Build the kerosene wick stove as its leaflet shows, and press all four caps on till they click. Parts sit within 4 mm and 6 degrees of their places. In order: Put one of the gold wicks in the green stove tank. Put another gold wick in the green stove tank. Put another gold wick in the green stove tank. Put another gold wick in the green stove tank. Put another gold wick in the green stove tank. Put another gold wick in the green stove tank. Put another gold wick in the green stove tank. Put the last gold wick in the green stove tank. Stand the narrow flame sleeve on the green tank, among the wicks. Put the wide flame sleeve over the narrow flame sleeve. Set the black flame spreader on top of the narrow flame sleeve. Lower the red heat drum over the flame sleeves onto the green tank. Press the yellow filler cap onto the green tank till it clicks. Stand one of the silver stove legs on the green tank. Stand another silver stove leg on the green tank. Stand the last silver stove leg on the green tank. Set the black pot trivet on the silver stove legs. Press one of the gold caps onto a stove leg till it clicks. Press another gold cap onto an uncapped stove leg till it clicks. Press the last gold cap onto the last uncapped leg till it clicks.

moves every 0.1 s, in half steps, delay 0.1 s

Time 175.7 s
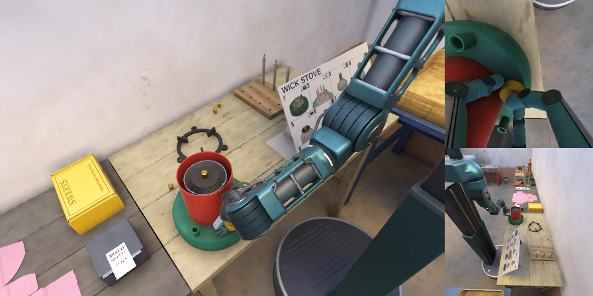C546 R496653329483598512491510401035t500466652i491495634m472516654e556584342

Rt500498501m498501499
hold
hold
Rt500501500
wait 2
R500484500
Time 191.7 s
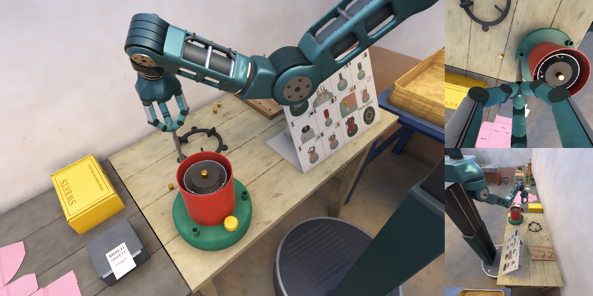C546 R457599362501600500545500411001t500491651i509505652m494504652e525563355

R493528379500486502500
R520532381498486502500
R545534390498488500500
R558530403498490500500
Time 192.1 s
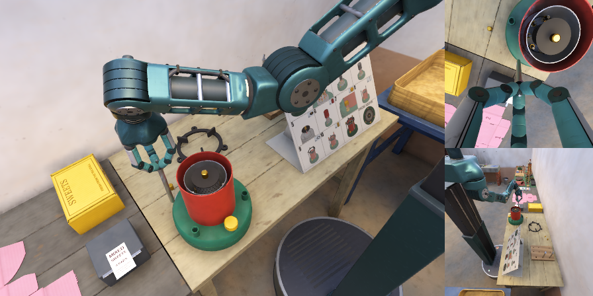C546 R456604339500600500553500415001t500491651i509505652m494504652e526561345

R552522429498494500500
R539512454500496500500
R520504479
hold
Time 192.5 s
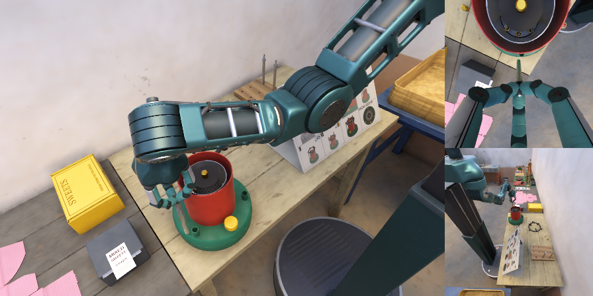C546 R468609321500600500558500418001t500491651i509505652m494504652e534566337

Ri472483476m527486479
hold
hold
hold
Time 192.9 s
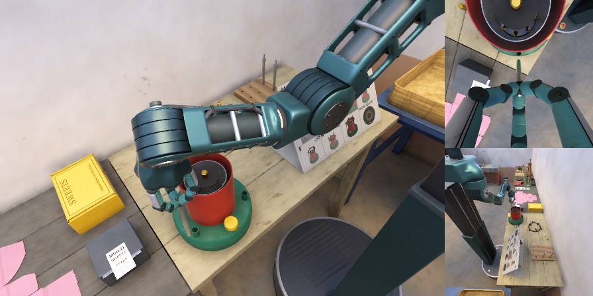C546 R467610321500600500557500418001t500491651i509505652m494504652e534566337

R508504510
R515510521
R513514524
R510514516
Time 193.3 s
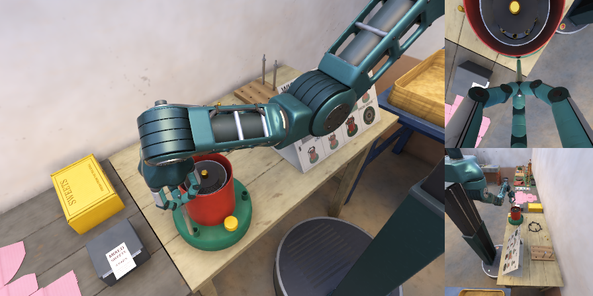C546 R469611324500600500557500418001t500491651i509505652m494504652e537569340

R504518507
R500524500
R498532498
R500542500
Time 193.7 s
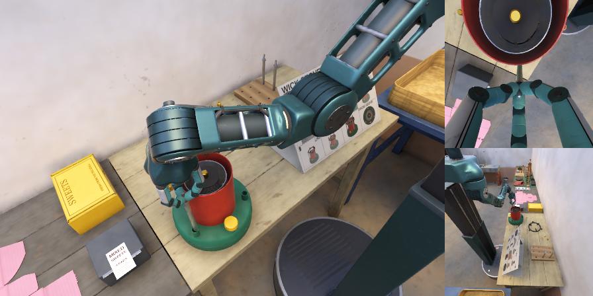C546 R469613325499600500557500418001t500491651i508505651m493504652e537570340

R500540502t500522486i473485479m528484477
hold
hold
hold
